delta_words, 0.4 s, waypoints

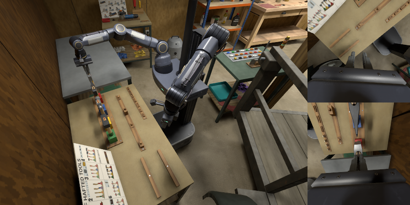R -495 672 911, -1 100 0, -89 -1 -45, 5. L 55 661 444, -16 99 6, 32 0 95, 23. Base. Camera 1746, 0 74 67, 100 1 0

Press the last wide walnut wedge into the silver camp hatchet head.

R tipaway 0 close 5 L left 1 up 1 tipaway 0 B500500500
